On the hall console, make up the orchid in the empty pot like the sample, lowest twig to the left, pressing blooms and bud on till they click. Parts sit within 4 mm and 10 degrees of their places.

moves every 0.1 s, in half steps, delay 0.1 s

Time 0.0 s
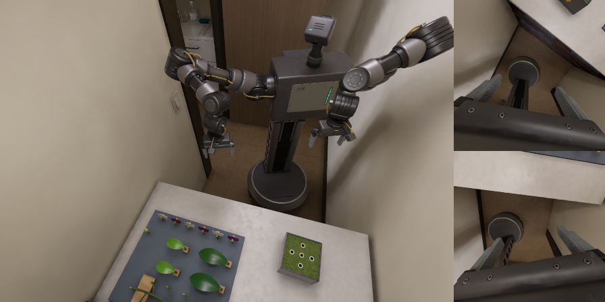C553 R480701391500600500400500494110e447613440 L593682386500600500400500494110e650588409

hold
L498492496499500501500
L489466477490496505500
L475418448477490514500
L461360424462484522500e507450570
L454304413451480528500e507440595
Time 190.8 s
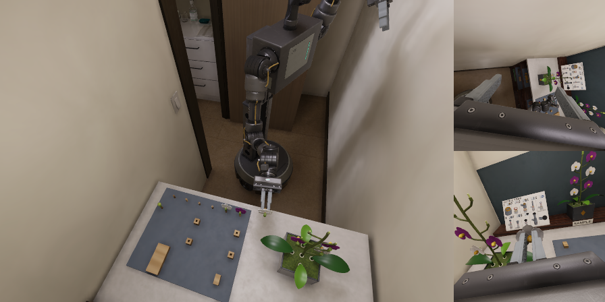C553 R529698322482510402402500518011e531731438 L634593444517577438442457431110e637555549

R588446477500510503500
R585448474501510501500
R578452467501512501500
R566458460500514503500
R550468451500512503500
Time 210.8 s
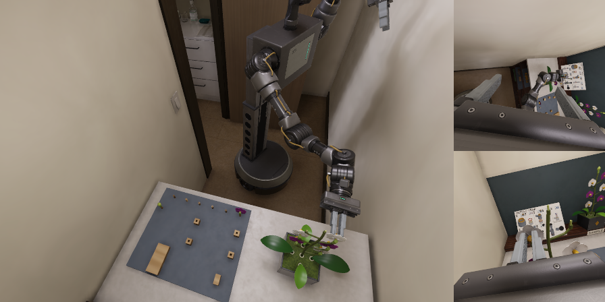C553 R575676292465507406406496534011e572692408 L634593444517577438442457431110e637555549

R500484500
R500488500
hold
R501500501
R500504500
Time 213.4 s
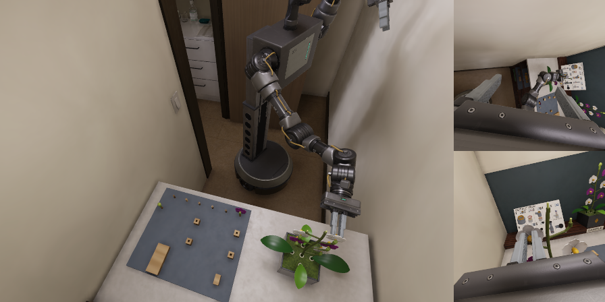C553 R576678292465511407406496534011e573691408 L634593444517577438442457431110e637555549

R510506498506500503500
R508508500507500501500
R506512500508500500500
R503518500510500498500
R501524499511502497500
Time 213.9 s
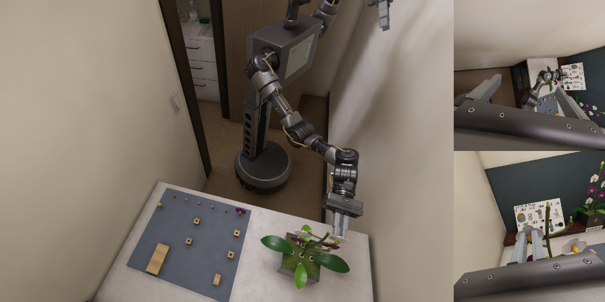C553 R578679292465513407406493534011e574689408 L634593444517577438442457431110e637554549

R500528497513502498500
R501534496514502496500
R501538496517500496500
R498540496
hold
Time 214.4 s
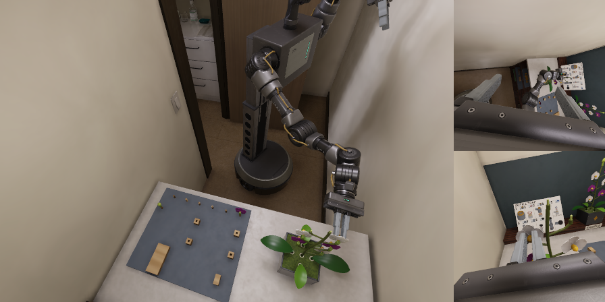C553 R579679292466516408406493534011e575687407 L634593445517577438442457431110e637554549

R494528495511502497500
R494518495508502497500
R494508495504502498500
R493498496501500499500
R494492497501500499500
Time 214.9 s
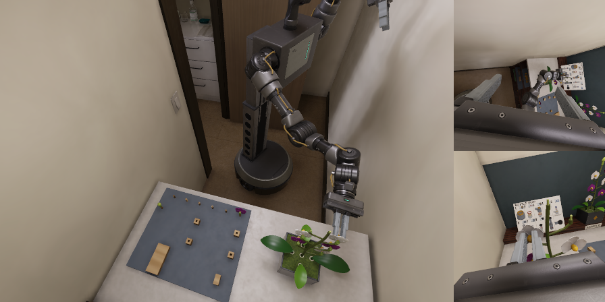C553 R578679292465516408406493534011e575688407 L634593444517577438442457431110e637555549

R497490500
hold
R500494503
hold
hold
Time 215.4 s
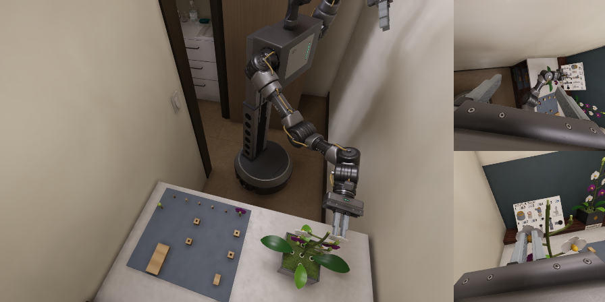C553 R577678292466517408406494534011e575688407 L634593444517577438442457431110e637555549

hold
R496500502501500499500
R495502503503500497500
R492502503504500496500
R492504503505498494500
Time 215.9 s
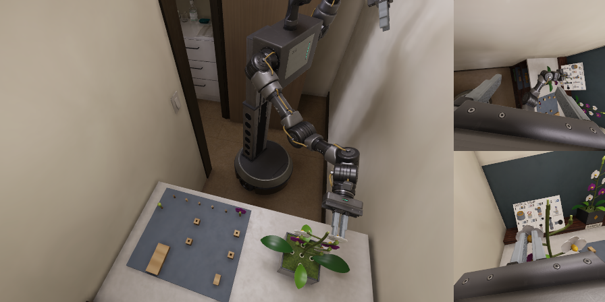C553 R576678292466517408406495534011e574688407 L634593444517577438442457431110e637555549

R492506503
R495508503504500496500
hold
R501502501501500499516
hold
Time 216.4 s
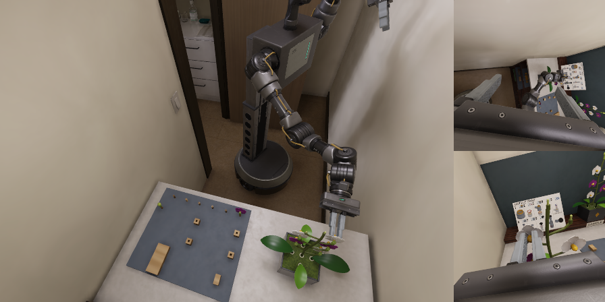C553 R575679292467519407406497533011e573690408 L634593444517577438442457431110e637554549

hold
hold
R499500501
R502498507
R504496514
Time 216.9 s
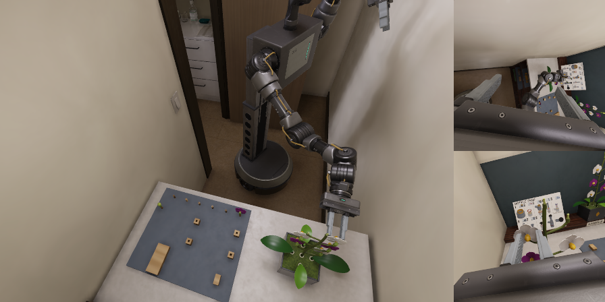C553 R575679292467520408406497533027e573690408 L634593444517577438442457431110e637555549

R507494525
R505492534
R492490544500498500500
R473486554
R447486560499494501500e456560519
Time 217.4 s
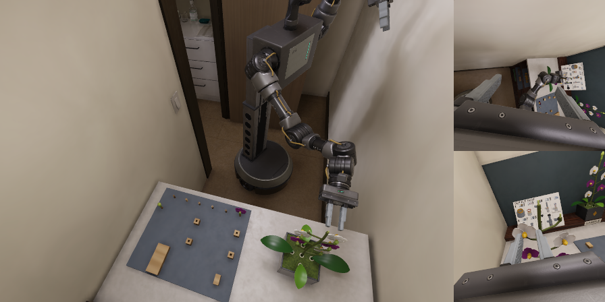C553 R574677301468520407405497532027e573697412 L634593444517577438442457430110e637555549

R427486561497492500500e439566517
R410490562497492500500e427566518
R408494560497492500500
R411510560
R417526557499496501500
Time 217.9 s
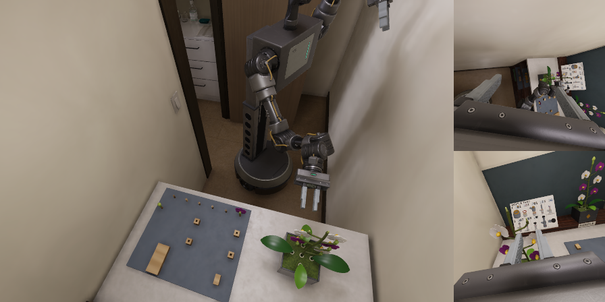C553 R554676316475518405403497525027e557712417 L634593444517577438442457431110e637554549

R422548554499498501500
R426562552
R428574551
R428576551
R433578550
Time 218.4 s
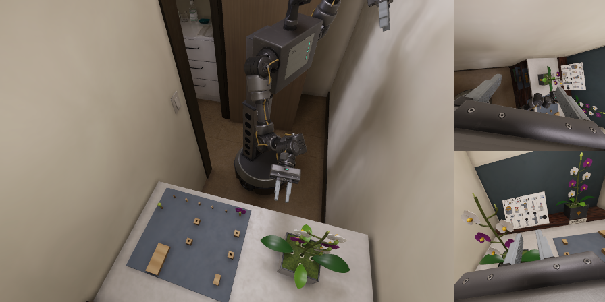C553 R538689328476517405403497524027e541725428 L634593444517577438442457431110e637554549

R438580552e397542582
R443586551499502499500e400534588
R449588551
R456590552497504500500
R458592553497504500500
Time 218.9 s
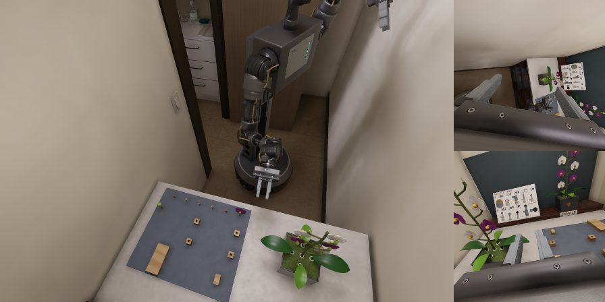C553 R523712342475517405403498525027e514736454 L634593444517577438442457431110e637555549

R460594553
R459594552499502499500
R459592552497504497500
R459594552e461494570
R461592546497504500500e466494558
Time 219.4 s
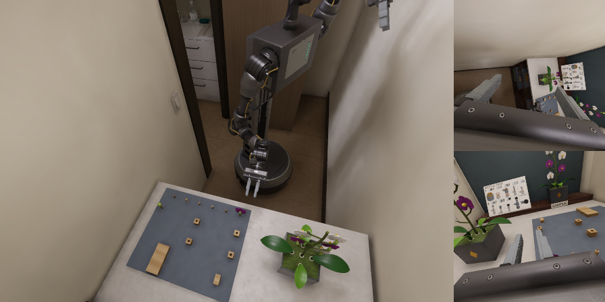C553 R512735355472515405404500528027e502736474 L634593444517577438442457431110e637555549

R467588537
R473582521
R479570505
R485554489499500499500
R489536482
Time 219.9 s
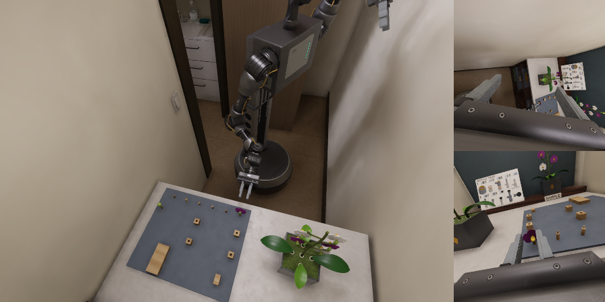C553 R506754359471514405404500529027e498736480 L634593444517577438442457431110e637555549

R493520481
R495508488
R498502493
hold
R500500500
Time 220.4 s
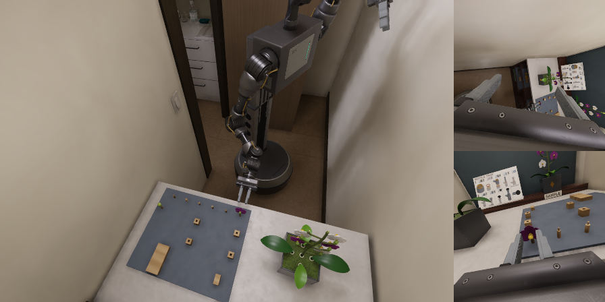C553 R505756356471513405404500529027e499736477 L634593444517577438442457431110e637555549

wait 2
R498504496
R498508490501500501500
R496512480503498500500
R494516476
R492514476
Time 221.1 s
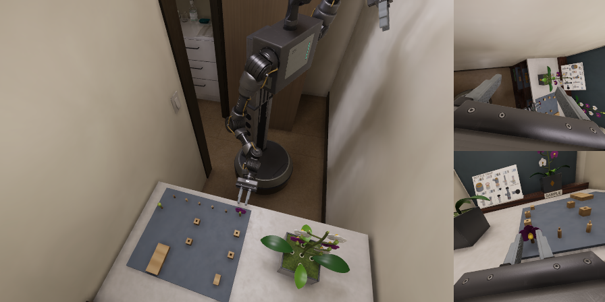C553 R504758353472514405404500529027e499736474 L634593444517577438442457431110e637555549

R493510481
R496504483
R496502486
R497500489
R498500493
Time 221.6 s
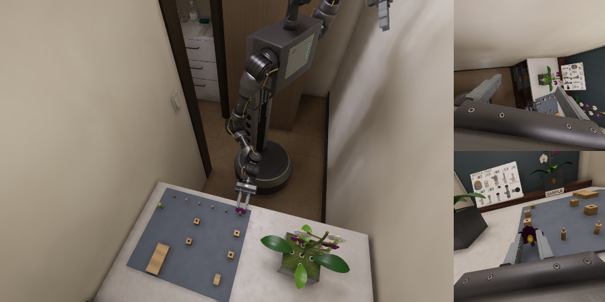C553 R503760349472515405404500529027e499736471 L634593444517577438442457431110e637555549

R498500496
hold
R500500500
R500500500501498501473
hold
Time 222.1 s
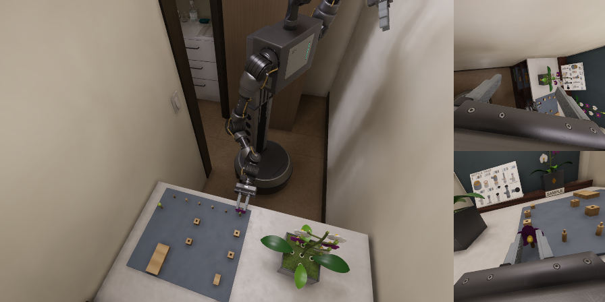C553 R502760348472515405404500528027e499735470 L634593444517577438442457431110e637555549

R500500500500500500500
hold
hold
hold
hold
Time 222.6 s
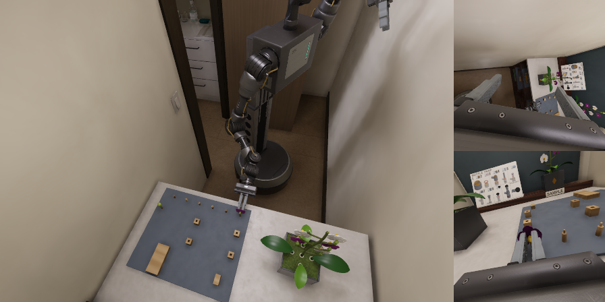C553 R503760348472515405404500528010e499735470 L634593444517577438442457431110e637555549

R500498500
R500492500
R500480500
R500466500
R500448503
R503432503
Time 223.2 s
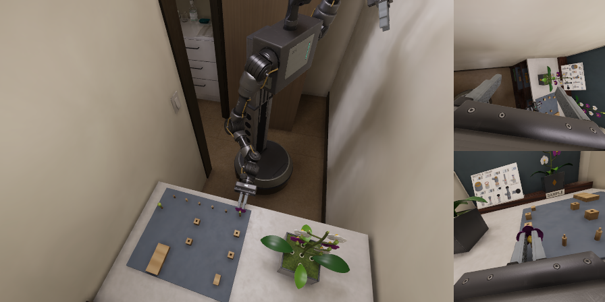C553 R503754348472515405404500528011e497735471 L634593444517577438442457431110e637555549

R507416498500498500500
R512408489e481490483
R520400478497496500500
R526396465497494500500
R532396456497494500500
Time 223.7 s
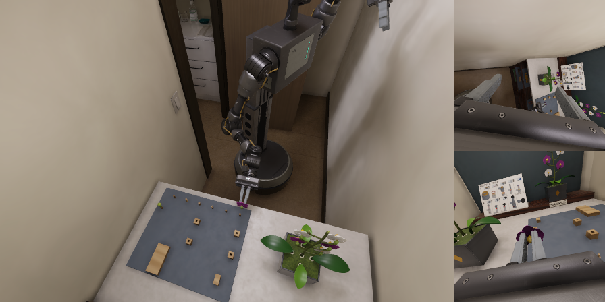C553 R506734346474515405403500526011e494733468 L634593444517577438442457431110e637555549

R534394453497494500500
R534396453496494502500
R534394453496492502500
R534394453497492500500e508476419
R533396454497492500500e510472417
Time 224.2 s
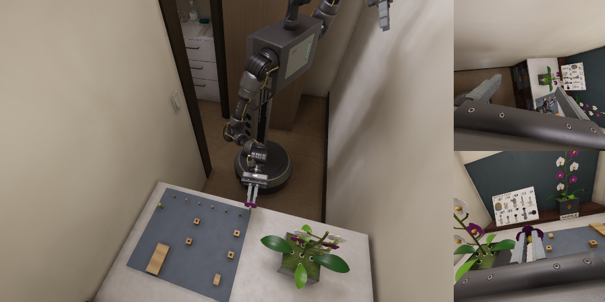C553 R515706333480512403402500520011e497729448 L634593444517577438442457431110e637555549

R532404456497494500500e514470421
R528416463497494500500
R521438473
R515460484
R507480493500498500500
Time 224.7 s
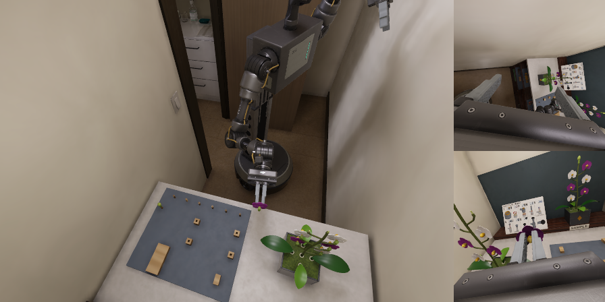C553 R521688325484510402401500516011e500724434 L634593444517577438442457431110e637554549

hold
hold
hold
R500500500
hold
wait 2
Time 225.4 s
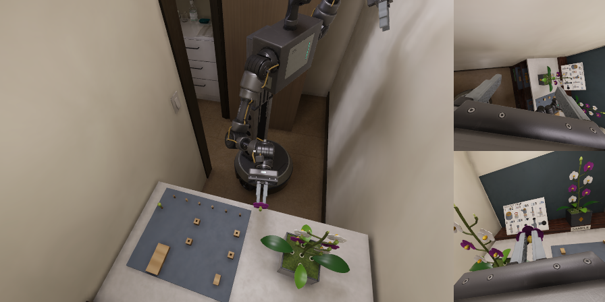C553 R521687324485510402401500515011e500723432 L634593444517577438442457431110e637554549

R507494498
R520486496499502499500
R539472489497504500500
R556460486497506500500
R573450482497508500500
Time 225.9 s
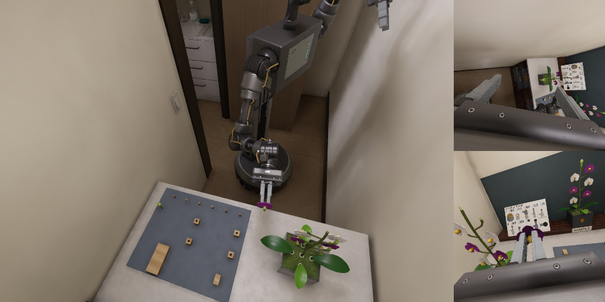C553 R526683323483509402401500517011e505723429 L634593444517577438442457431110e637554549

R582442480497508500500
R587438478497510500500
R586438476496510502500
R581444470496510502500
R573450463496512502500
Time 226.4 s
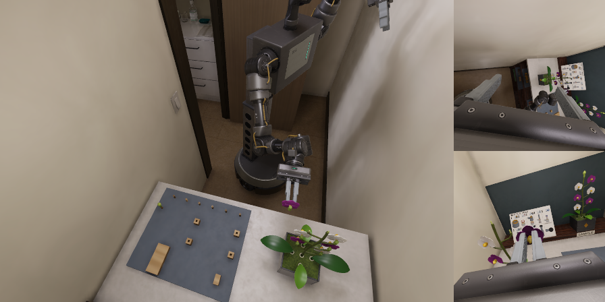C553 R548668316475506403403500525011e541713413 L634593444517577438442457431110e637554549

R557460454499512501500
R541472448500512503500
R521486446500508503500
R509494449
R498504458500502500500
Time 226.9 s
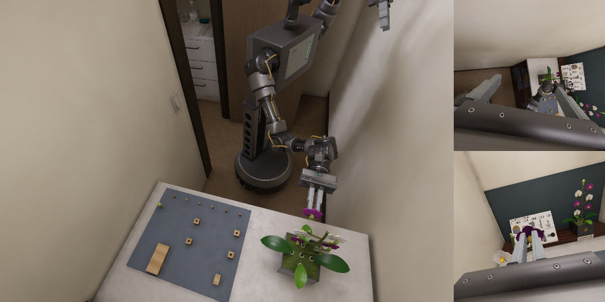C553 R558662304466505406406499534011e555701406 L634593444517577438442457431110e637554549

R493510469
R495518482
R497518492
R500516500
R499514501
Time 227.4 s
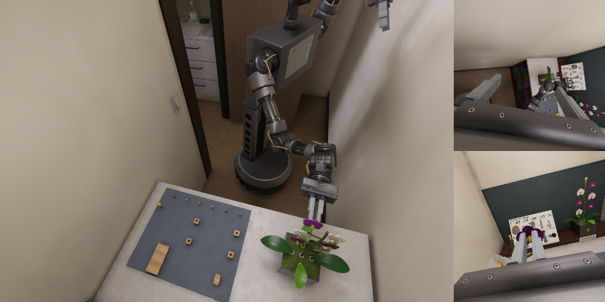C553 R556665300466505406406499534011e554700406 L634593444517577438442457431110e637554549

R500512500
R500508500
hold
hold
hold
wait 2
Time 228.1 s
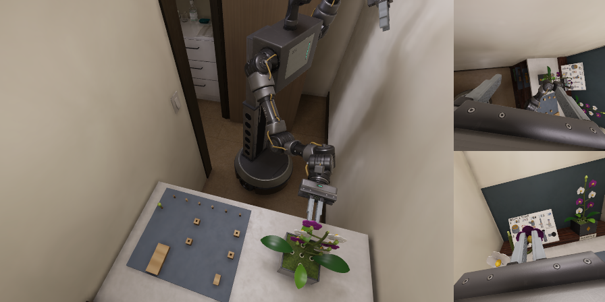C553 R557667300466505406406499534011e554701406 L634593444517577438442457431110e637554549

R500502500504500498500
R500504500508500497500
R500506500508500497500e500494494
R500510500
R499510501503500500500
R500508500
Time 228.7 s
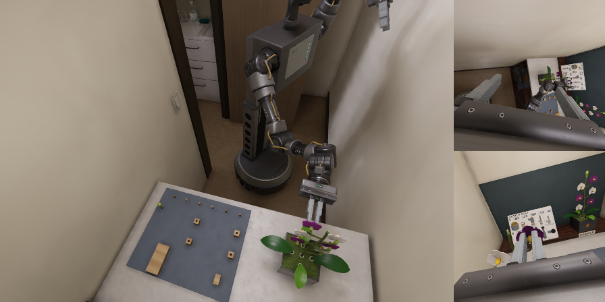C553 R557668300466510406406499534011e554700405 L634593444517577438442457431110e637555549

hold
hold
hold
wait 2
R499502501
R499504501
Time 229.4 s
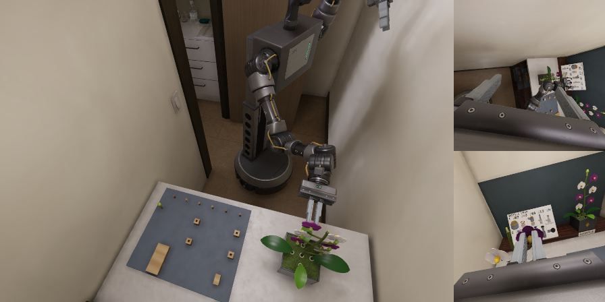C553 R556669300466510406406499534011e554701406 L634593444517577438442457431110e637555549

R496506502499500499500
R490504502498500496500
R486504504
R486502504498500496500
R486504504500500494500
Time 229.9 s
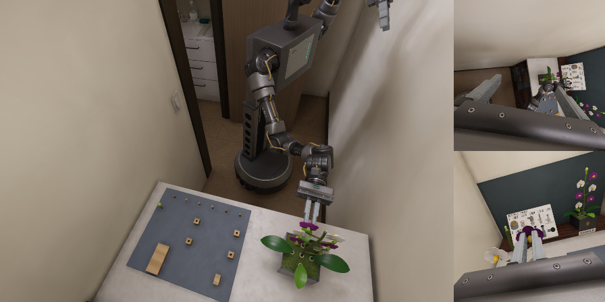C553 R554670300466510406406501534011e552702406 L634593444517577438442457431110e637555549

R489506503
R493510502504500496500
R496514502507500495500
R497520500510500495500
R499526499510500495500
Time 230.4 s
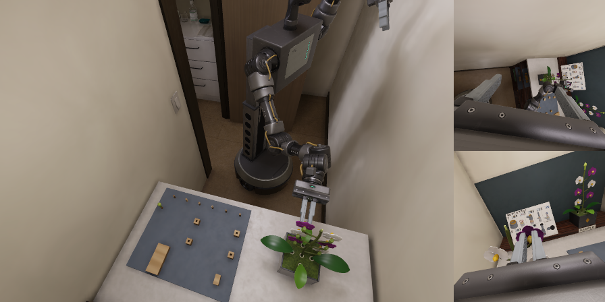C553 R552671301467513407406504534011e551703406 L634593445517577438442457431110e637555549

R498532496512500495500
R500538494514500494500
R500538494515500495500
R501538493
R504530490513498498500
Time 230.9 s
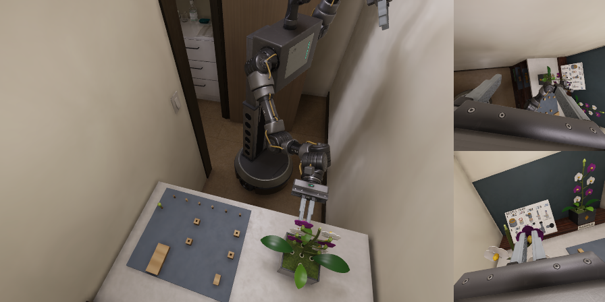C553 R552672302467515407406505534011e552703407 L634593446517576438442457431110e637555549

R505522488508498500500
R505510488504500501500
R505498488503500503500
R505494491500500503500
R503492497
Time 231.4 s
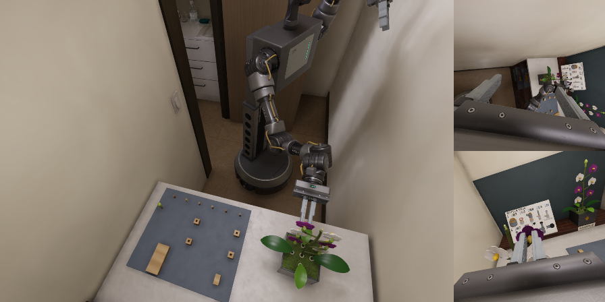C553 R553671300467515407406503534011e552702406 L634593444517577438442457431110e637555549

hold
hold
hold
R500498500
hold
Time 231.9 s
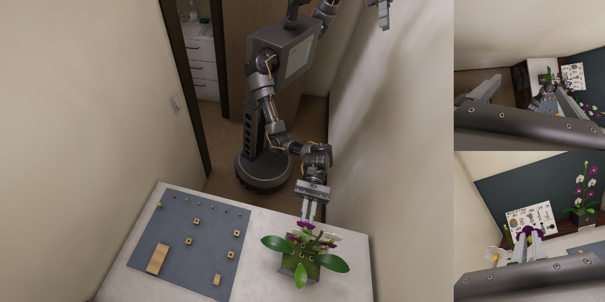C553 R553670301467515407406503534011e553702406 L634593444517577438442457431110e637555549

hold
hold
hold
hold
hold
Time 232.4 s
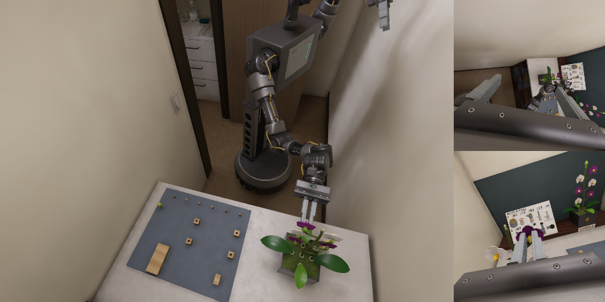C553 R553670300467515407406503534011e553701406 L634593444517577438442457431110e637555549

hold
R503500500501500501500
R504500498
R508500497504500501500
R511502497506500503500
R510504498
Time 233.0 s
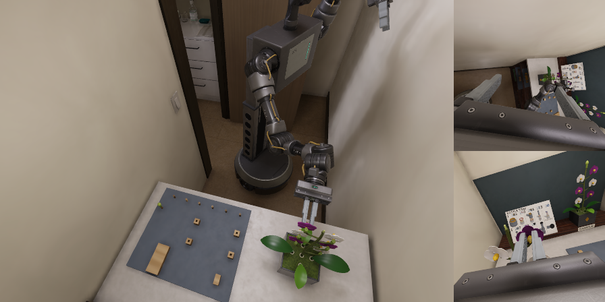C553 R554670300467516407406502534011e553701405 L634593444517577438442457431110e637555549

hold
R500504500
R499502501501500499516
hold
hold
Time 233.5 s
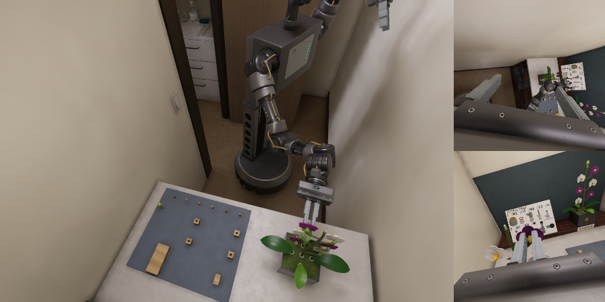C553 R554671300467516407406501534012e554700405 L634593444517577438442457431110e637555549

hold
hold
hold
hold
R503498505
R505498512
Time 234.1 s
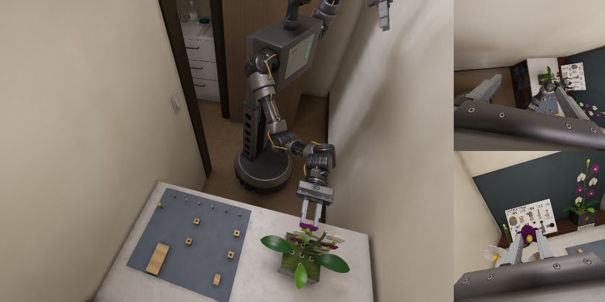C553 R555671300467517407406501534027e555700405 L634593444517577438442457431110e637555549

R509496526
R508492539500498500500
R502486555499494501500
R489484566499492501500e500534530
R471492571496490502500e505548545
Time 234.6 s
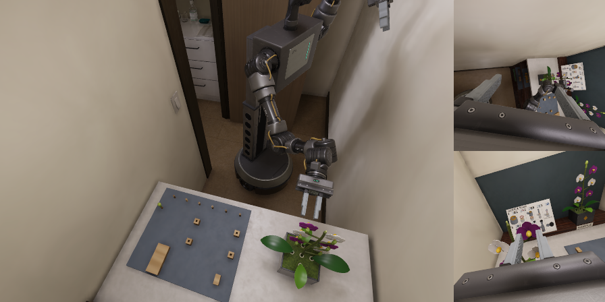C553 R556669309469516406405501531027e554705409 L634593444517577438442457430110e637555549

R454510572497490500500e506560559
R441536565497494500500e487570566
R434558559
R431574553499500501500
R428580551
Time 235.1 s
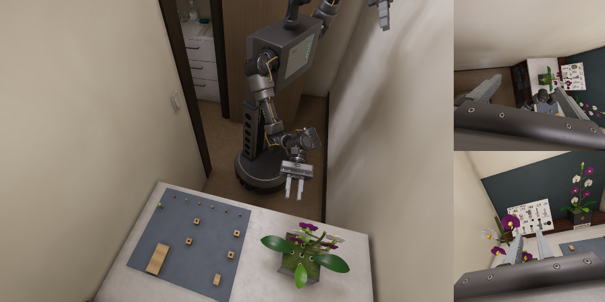C553 R545675323475515404403501526027e552717421 L634593444517577438442457431110e637555549

R426580549500500500500
R423576547501500499500
R416566543503500500500
R410558537504502498500
R401550532507502498500
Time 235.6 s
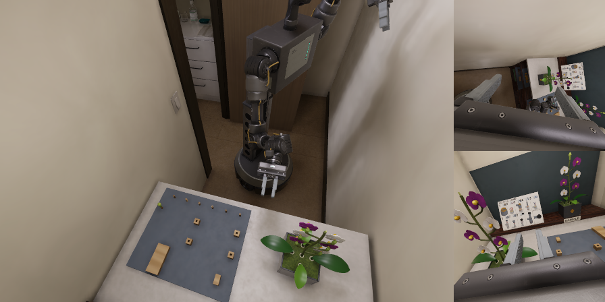C553 R526694335475515404403501525027e527732439 L634593444517577438442457431110e637555549

R395548530508500497500
R391544529510500498500
R391542529510500498503
R392540527508502497500e354452570
R392540527508502497500e365442572
